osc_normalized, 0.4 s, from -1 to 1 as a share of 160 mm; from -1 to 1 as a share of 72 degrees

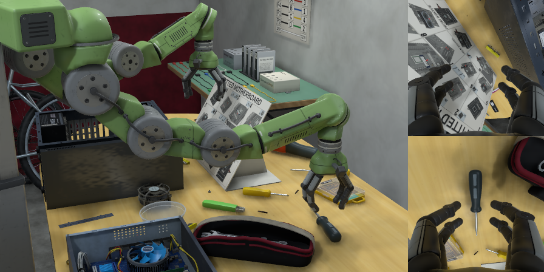R 645 -365 77, 0 0 -100, -92 39 0, 54, tips 18 -35 147, 18 35 147, -18 35 147, -18 -35 147. L 656 210 243, 0 0 -100, -61 79 0, 93, tips 18 54 147, 18 -54 147, -18 -54 146, -18 54 147. Base. Camera -385 -1315 759, 53 78 -34, 82 -57 -2

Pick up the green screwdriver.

[-0.005, 0.001, -0.061, 0.000, 0.000, 0.000, 0.14, 0.000, 0.000, 0.000, 0.000, 0.000, 0.000, 0.000, 0.000, 0.000, 0.000, 0.000, 0.000, 0.000, 0.000, 0.000, 0.000, 0.000, 0.000, -0.47, 0.000, 0.000, 0.000, 0.000, 0.000, 0.000, 0.000, 0.000, 0.000, 0.000, 0.000, 0.000, 0.000, 0.000, 0.000]
